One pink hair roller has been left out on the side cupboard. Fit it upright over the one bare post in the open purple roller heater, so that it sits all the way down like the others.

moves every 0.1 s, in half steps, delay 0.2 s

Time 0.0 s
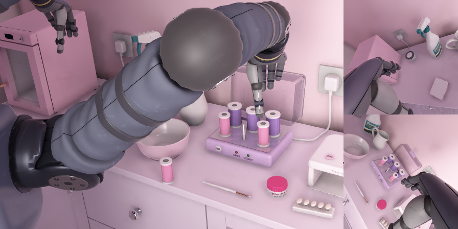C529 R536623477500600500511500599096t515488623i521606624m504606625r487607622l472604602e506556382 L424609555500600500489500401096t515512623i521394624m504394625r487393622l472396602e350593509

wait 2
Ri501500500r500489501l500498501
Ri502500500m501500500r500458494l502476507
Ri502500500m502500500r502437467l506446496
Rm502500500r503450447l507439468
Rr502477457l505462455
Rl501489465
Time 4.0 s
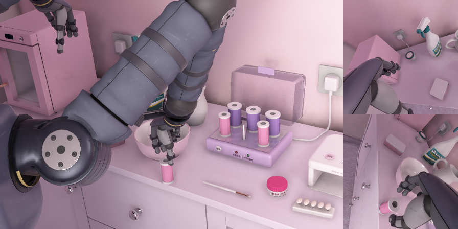C529 R482677514500600500459500591048t515516624i524579625m506579625r490540566l479539560e512563451 L424610555500600500489500401096t515512623i521394624m504394625r487393622l472396602e350592509

R500522498t500499500e503516510
Ri500501500m500501500e502508506
hold
R500500500
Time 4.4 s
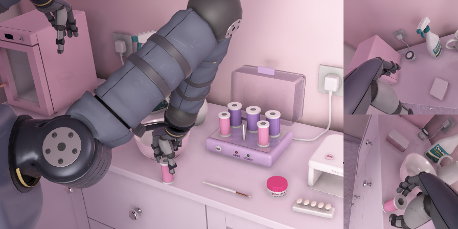C529 R482683514500600500459500591047t515516624i524578625m506578625r490540566l479539559e514568454 L424610555500600500489500401096t515512623i521394624m504394625r487393622l472396602e350593509

R500500500498500502500
hold
R500500500500500500500
hold
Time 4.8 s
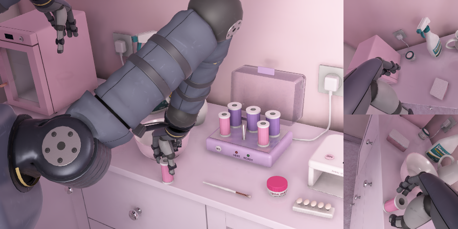C529 R482683514499600499459500591048t515515624i524578625m506578625r490540566l479539559e515569454 L424610555500600500489500401096t515512623i521394624m504394625r487393622l472396602e350592509

hold
R500498500t500505500i500496500m500496500
Rt500512500i500488500m500488500
Rt500512500i500488500m500488500
Rt500511500i500488500m500488500
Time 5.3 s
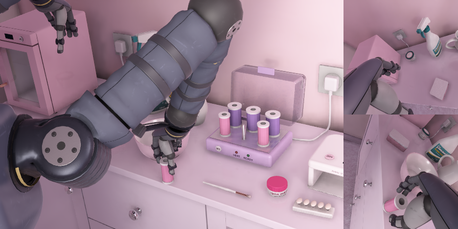C529 R482683514500600500459500591046t515516624i524577625m506577625r490540566l479539559e515569454 L424610555500600500489500401096t515512623i521394624m504394625r487393622l472396602e350592509

Rt500503499i500498499m500498499
Rt501507498i499497499m500498498r500500498l500500498
Rt501513496i499496498m500496497r500500497
Rt501513496i499494498m500495498l500500497
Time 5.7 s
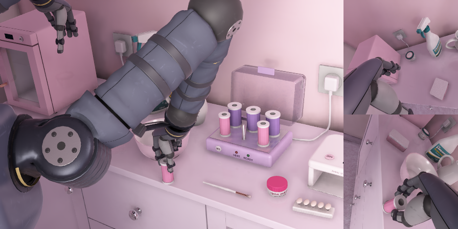C529 R482683514500600500459500591025t515525625i524566626m506566626r490540566l479539559e515569454 L424610555500600500489500401096t515512623i521394624m504394625r487393622l472396602e350592509

Rt501513497i499492498m500493498r500500497
Rr500500497l501501498
Rr500500497l501501498
Rr500500497l501501498
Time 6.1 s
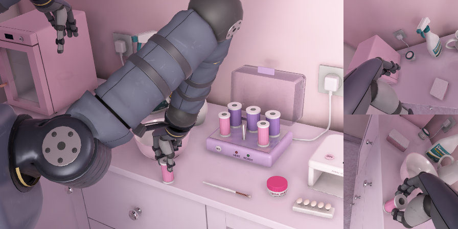C529 R482683514500600500459500591024t515528624i524566625m506566625r490540563l479539556e515569454 L424610555500600500489500401096t515512623i521394624m504394625r487393622l472396602e350592509

Rl500500498
R500498500r500501497l500500498
R500482500
R500462500l500501498
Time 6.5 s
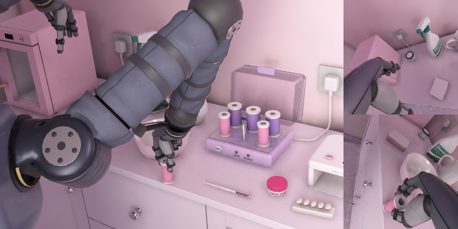C529 R482683514500600500459500591024t515527624i524566625m506566625r490540559l479540554e515569454 L424610555500600500489500401096t515512623i521394624m504394625r487393622l472396602e350592509

R506438502
R514420507r500501499
R531416516500504500500
R549422525500508500500
